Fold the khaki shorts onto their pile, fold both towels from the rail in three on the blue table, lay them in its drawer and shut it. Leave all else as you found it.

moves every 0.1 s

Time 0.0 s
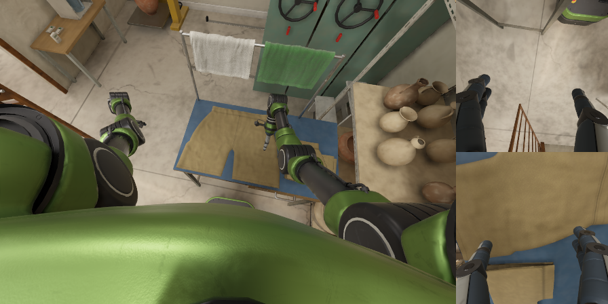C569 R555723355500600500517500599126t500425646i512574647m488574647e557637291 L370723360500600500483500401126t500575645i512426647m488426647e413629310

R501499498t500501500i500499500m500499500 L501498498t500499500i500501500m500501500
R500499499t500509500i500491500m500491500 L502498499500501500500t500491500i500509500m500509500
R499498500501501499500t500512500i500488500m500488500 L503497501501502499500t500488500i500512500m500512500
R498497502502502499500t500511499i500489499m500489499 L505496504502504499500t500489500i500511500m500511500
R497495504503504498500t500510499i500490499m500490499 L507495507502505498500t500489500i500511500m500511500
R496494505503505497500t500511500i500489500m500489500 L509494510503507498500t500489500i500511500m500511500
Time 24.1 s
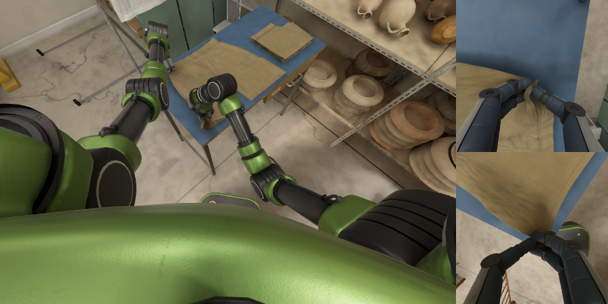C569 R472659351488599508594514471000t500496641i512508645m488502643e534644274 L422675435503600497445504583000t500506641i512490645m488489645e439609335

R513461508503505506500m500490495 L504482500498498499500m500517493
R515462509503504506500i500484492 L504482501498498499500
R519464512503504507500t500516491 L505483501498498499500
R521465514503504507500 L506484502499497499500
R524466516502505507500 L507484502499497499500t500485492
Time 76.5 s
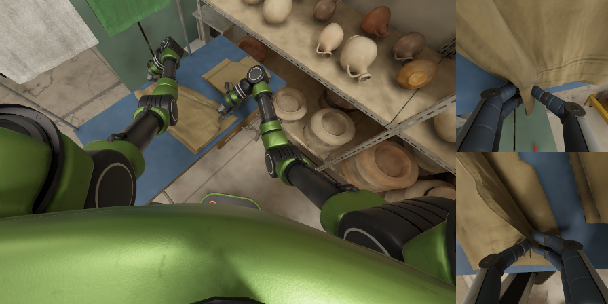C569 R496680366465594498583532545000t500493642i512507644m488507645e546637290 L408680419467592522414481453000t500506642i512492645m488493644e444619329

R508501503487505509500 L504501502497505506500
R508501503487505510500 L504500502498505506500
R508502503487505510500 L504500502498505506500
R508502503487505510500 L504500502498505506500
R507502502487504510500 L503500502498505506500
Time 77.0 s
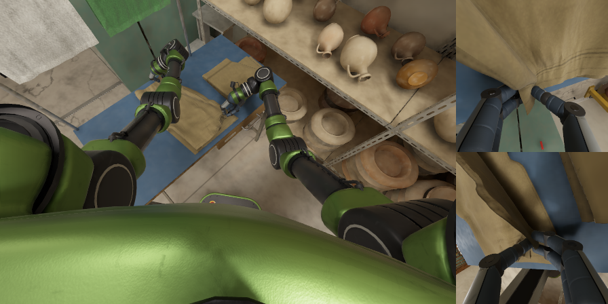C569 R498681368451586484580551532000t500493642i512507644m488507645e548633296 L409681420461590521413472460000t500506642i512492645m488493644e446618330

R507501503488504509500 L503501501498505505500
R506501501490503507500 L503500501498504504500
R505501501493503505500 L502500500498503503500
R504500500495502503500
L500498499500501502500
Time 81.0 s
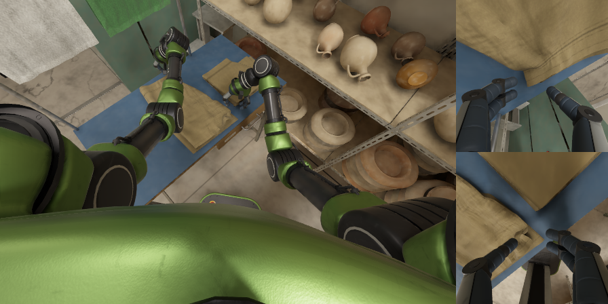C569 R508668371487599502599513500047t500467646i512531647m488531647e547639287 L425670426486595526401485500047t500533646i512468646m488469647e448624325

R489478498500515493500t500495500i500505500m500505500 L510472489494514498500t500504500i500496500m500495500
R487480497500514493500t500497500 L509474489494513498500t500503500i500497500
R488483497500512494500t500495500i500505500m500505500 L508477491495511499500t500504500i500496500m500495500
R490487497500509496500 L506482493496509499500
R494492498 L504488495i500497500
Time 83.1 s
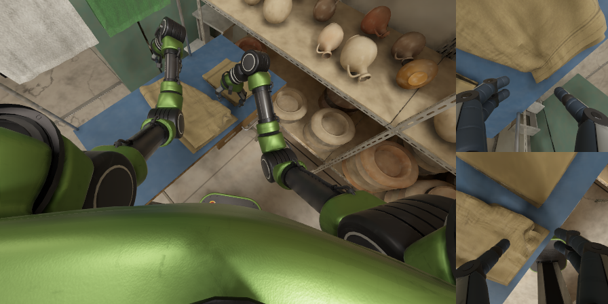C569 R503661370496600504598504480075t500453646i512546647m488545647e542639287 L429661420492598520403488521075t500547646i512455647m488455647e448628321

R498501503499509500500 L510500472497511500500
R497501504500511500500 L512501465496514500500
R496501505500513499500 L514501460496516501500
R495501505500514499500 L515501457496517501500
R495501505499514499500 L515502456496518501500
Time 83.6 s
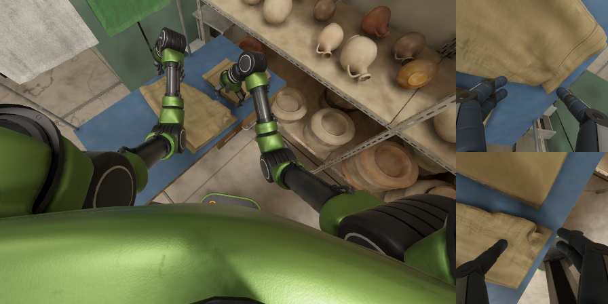C569 R502662372498600503594503466079t500451646i512548647m488547647e541639287 L433661408495598517408489538079t500549646i512453646m488453647e449637310

R495502505499515500500 L515502456495518500500
R495502505499515500500 L515502456495518500500
R495502505500515500500 L516501456495518500500
R495502505500514500500 L516501455495518500500
R495502505500514500500 L515501455495518500500
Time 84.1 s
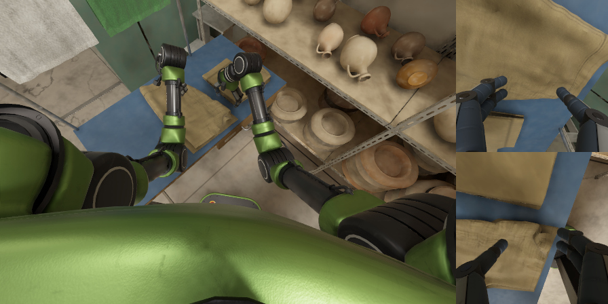C569 R500663375498600502585503448079t500451646i512548647m488547647e540638287 L439662391498599512420491560079t500549646i512452646m488452647e449646295

R496502505499514500500 L515502455495518500500
R496502505499515499500 L515502456495518500500
R496502505499515499500 L516502456495518501500
R495501505499515499500 L516502456495518501500
R495501505500514500500 L515502457495518500500
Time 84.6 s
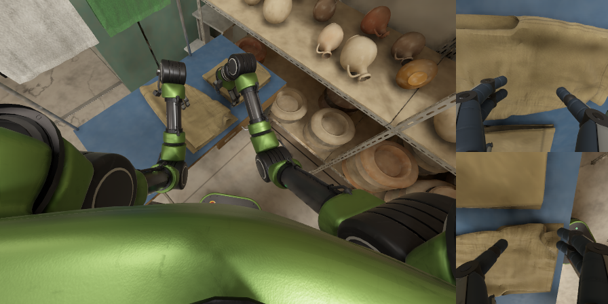C569 R498664377500600501573501432079t500451646i512548647m488547647e538637288 L444663374499600506438495578079t500549646i512452646m488452647e449651282

R495501505500513500500 L514501458496517500500
R496501504500512500500 L513501463496515500500
R497501503500510500500 L511501469497512500500
R498501502500508500500 L509501476497509500500
R499500501500505500500 L506500483498507500500
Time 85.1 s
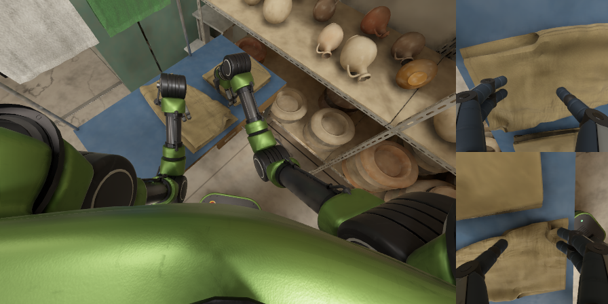C569 R496664380500600500562500421079t500451646i512548647m488547647e536637289 L449664360500600501454499589079t500549646i512452646m488452647e448654271

L504500489
R500499500
R500500499500501500500
hold
hold
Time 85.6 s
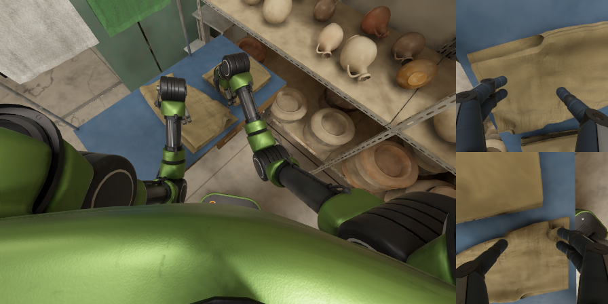C569 R496665380500600500559500420079t500451646i512548647m488547647e535636289 L450664358500600500457500590079t500549646i512452646m488452647e448654269

hold
R501499499 B501500501
B505496510
B513490525
B524482544
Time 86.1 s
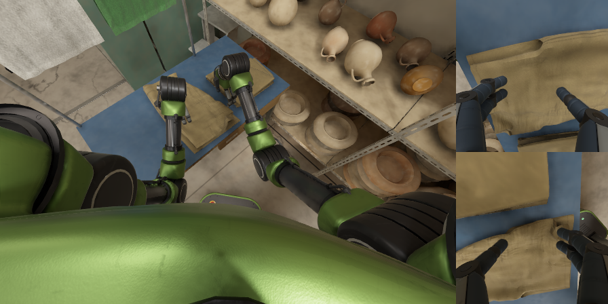C569 R496664381500600500559500420079t500451646i512548647m488547647e537637289 L450664358500600500457500590079t500549646i512452646m488452647e449654270

B532477558
B537474566
B538474568
B536476565
B530480556
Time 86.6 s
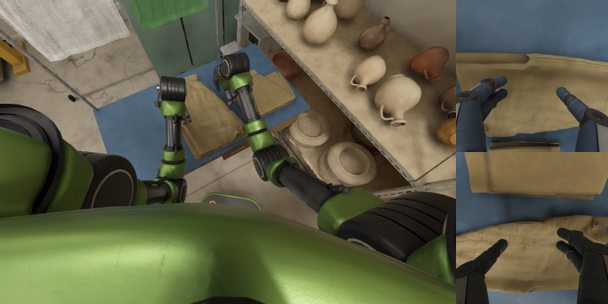C569 R495665380500600500559500420079t500451646i512548647m488547647e534636286 L449664357500600500457500590079t500549646i512452646m488452647e447654268

B522485541
B511492522
hold
hold
hold
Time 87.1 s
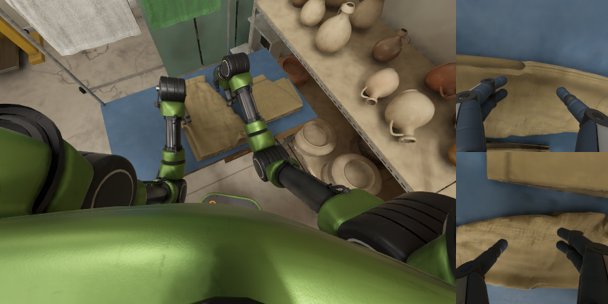C569 R496664379500600500559500420079t500451646i512548647m488547647e535637288 L449664357500600500457500590079t500549646i512452646m488452647e448654268

hold
hold
hold
hold
hold
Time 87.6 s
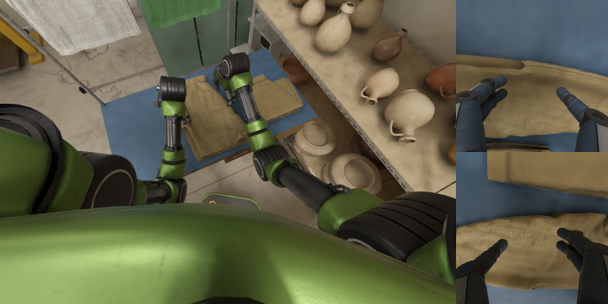C569 R496665380500600500559500420079t500451646i512548647m488547647e535636289 L449664358500600500457500590079t500549646i512452646m488452647e448654268

hold
hold
hold
hold
R500501499 L501501499
R500504498 L501504499
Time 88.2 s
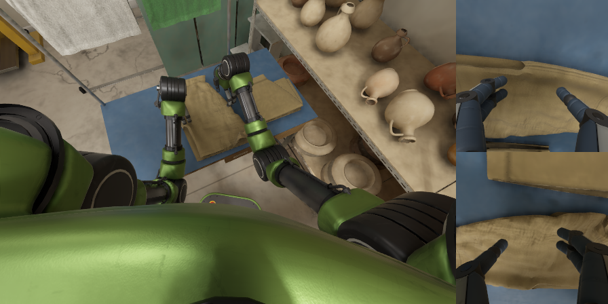C569 R496665380500600500559500420079t500451646i512548647m488547647e535636289 L450665358500600500457500590079t500549646i512452646m488452647e448654268

R499509497 L501509499
R498513497 L501513499
R497516497 L501516499
R497518497 L501518499
R498518498 L501519500
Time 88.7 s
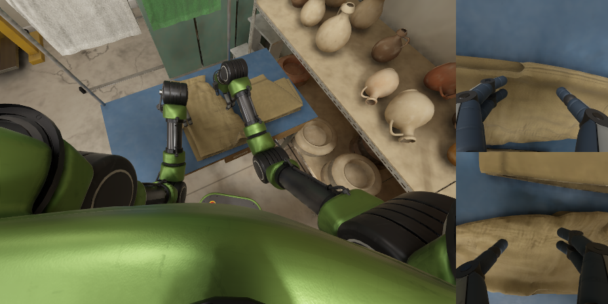C569 R495671379500600500559500420079t500451646i512548647m488547647e536637287 L450670358500600500457500590079t500549646i512452646m488452647e448654266

R499518498 L502519500
R499519498 L502519499
R499519498 L501519499
R500519498 L501519499
R500518499 L500518499
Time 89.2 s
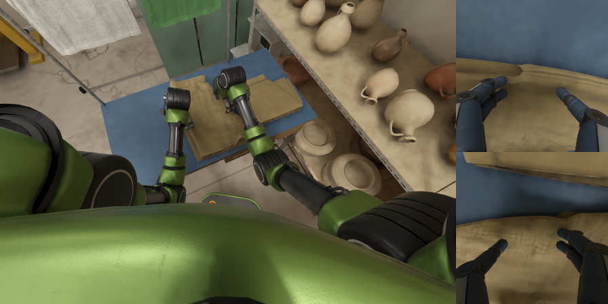C569 R494677379500600500559500420079t500451646i512548647m488547647e536639286 L450677358500600500457500590079t500549646i512452646m488452647e448655263

R501514499 L501515499
R501511499 L501511499
R501509499 L501509499
R501508499 L500508499
R500507499 L500508499
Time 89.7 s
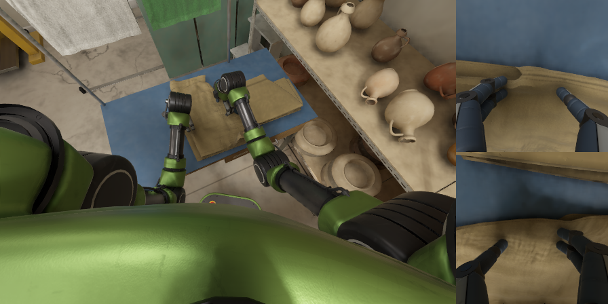C569 R494683379500600500559500420079t500451646i512548647m488547647e536639285 L450683358500600500457500590079t500549646i512452646m488452647e447655261

R500506499 L500506499
R500506499 L501505499
R501505499 L501504499
R501505499m500501500
Ri500499500
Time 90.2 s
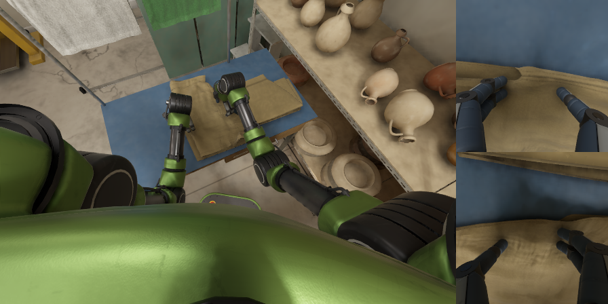C569 R494684380500600500559500420079t500451646i512548647m488547647e536639286 L450684359500600500457500590079t500549646i512453646m488453646e447655261

Rt500499500m500501500
Rm500501500 Lm500499501
Ri500499500
Lt500501500
Rt500502500i500497500m500499500 Li500500501m500500501
Rt500505500i500495500m500495500 Lt500495500i500504500m500504500
Rt500511499i500491500m500491500 Lt500489500i500509500m500508500
Rt500515499i500488500m500487500 Lt500485499i500512500m500512500
Rt500515499i500487500m500486500 L500503499t500484498i500513499m500514499
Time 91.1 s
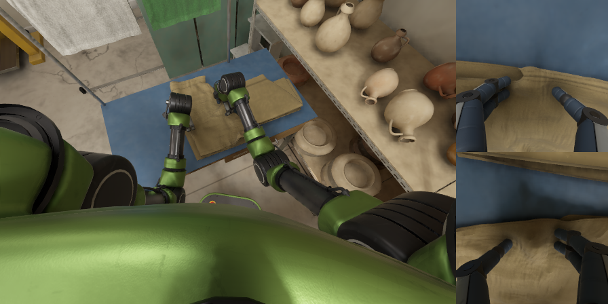C569 R494684380500600500559500420063t500462645i512542646m488541646e536639286 L450684359500600500457500590062t500539645i512460647m488458646e447655261

Ri500488500 Li500511499m500513499
Rm500491500 Li500508499
Rt500501500i500496500m500496500 Lt500499500i500502500m500504500
Rt500494500i500502500m500502500 Lt500506501i500496500m500498501
Rt500491501i500505501m500505501 Lt500509502i500493501m500494502
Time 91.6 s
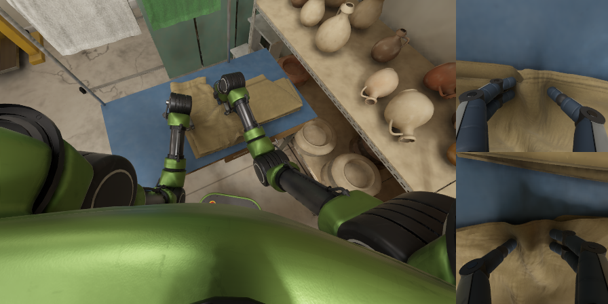C569 R494684380500600500559500420054t500465645i512536646m488536646e536639286 L450684359500600500457500590052t500535644i512466646m488465645e447655261

R500504499t500491501m500505501 Lt500509501i500492501
Rt500493501i500505501m500506501 Lt500508501i500493501m500493501
Rt500495500i500505500 Li500494500
Rt500496500i500505500m500506500 Lt500504500i500495500m500493501
Rt500499500i500501500m500501500 Lt500501500i500498500m500498501
Rt500505500i500496500m500497500 Lt500495499i500504500m500504500
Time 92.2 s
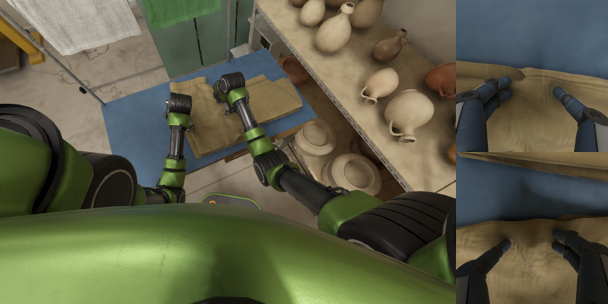C569 R494684380500600500559500420065t500457645i512540646m488539646e536639286 L450684359500600500457500590066t500543645i512459646m488461646e447655261

Rt500511499i500492500m500492500 Lt500488499i500510500m500509500
Rt500516498i500488499m500488499 Lt500482498i500514499m500514499
Rt500517497i500486499m500486499 Lt500483497i500515498m500515498
Ri500488499m500488499 Lt500488498m500513499
Rt500506499 L500503500t500494499
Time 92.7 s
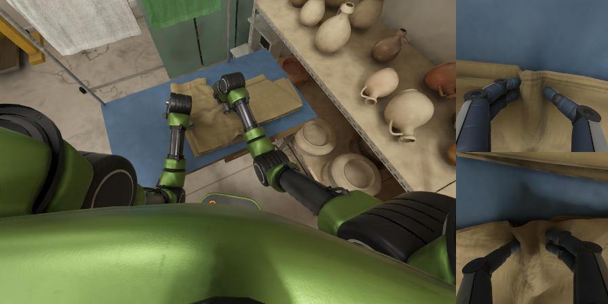C569 R494684379500600500559500420036t500474643i512528645m488527645e536639286 L450684358500600500457500590033t500524643i512475645m488474645e447655261

Rt500500501i500498500m500498500 Lt500500501i500501501m500502501
Rt500494502i500504501m500504501 Lt500507502i500494502m500495502
Rt500491502i500507502m500507502 Lt500510502i500491502m500492502
Rt500491502i500508502m500508502 Lt500510502i500491502m500491502
Rt500493501i500508502m500508502 Lt500508501i500491501m500490502
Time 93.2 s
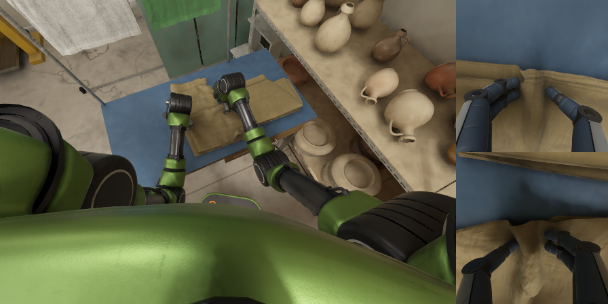C569 R494684380500600500559500420042t500469645i512528646m488528645e536639286 L450684359500600500457500590042t500531645i512472646m488473645e447655261

Rt500494501i500508502m500508502 Lt500506501i500492501m500490502
Ri500507501m500508501 Lt500505501i500493501m500491502
Rt500498500i500503501m500503501 Lt500502500i500497500m500496501
Rt500505499i500497500m500497500 Lt500494499i500504500m500503500
Rt500512498i500491499m500492499 Lt500487498i500510499m500509499
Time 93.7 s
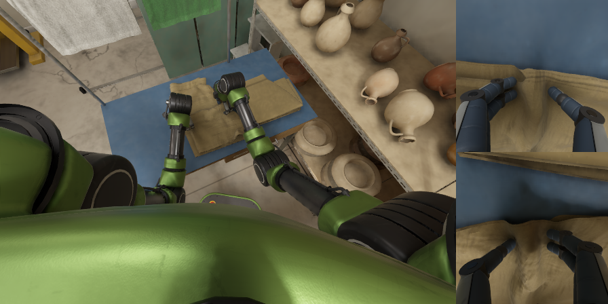C569 R494684380500600500559500420047t500466645i512531646m488531646e536639286 L450684359500600500457500590047t500533645i512468646m488469646e447655261

Rt500517496i500487498m500487498 Lt500481495i500515497m500514497
Rt500518495i500485497m500485497 Lt500481495i500516497m500516497
Rt500514497i500488498m500488498 Lt500488497m500512498
Rt500505500i500493500m500494500 Lt500496500i500505500m500506500
Rt500500501i500498500 Lt500501501i500501501m500502501
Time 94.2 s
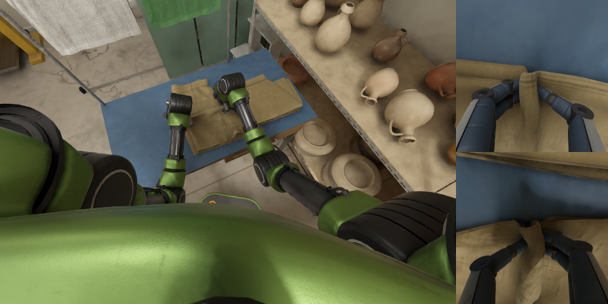C569 R494685379500600500559500420016t500484642i512517644m488517644e536639285 L450685358500600500457500590014t500515641i512484644m488484643e447655261

Rt500495502i500503501m500503501 Lt500505503i500496502m500497502
Rt500491503i500507502m500507502 Lt500509504i500492503m500492503
Rt500491503i500508502m500508502 Lt500510503i500491502m500491503
Rt500492503i500509503m500509503 Lt500510502i500491502m500490503
Rt500493502i500509502m500508502 Lt500508502i500492502m500491503
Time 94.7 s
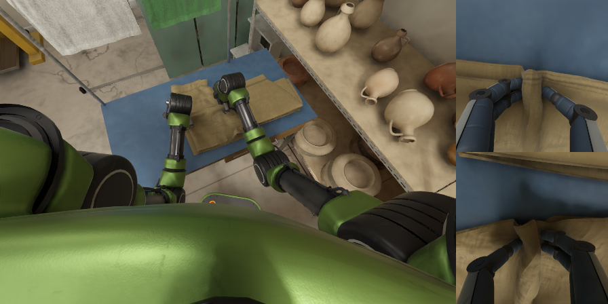C569 R494684380500600500559501420030t500475645i512522646m488522646e536639286 L450684359500600500457500590030t500525645i512477646m488479645e447655261

R501504498i500508502m500508502 Lt500506501i500493501m500491502
Rt500495501i500507502m500507502 Lt500505501i500493501m500491502
Rt500502500i500500501m500500501 Lt500498500i500501500m500499501
Rt500509498i500494499m500494499 Lt500491498i500507499m500506499
Rt500515495i500489497m500490497 Lt500484495i500513497m500511497
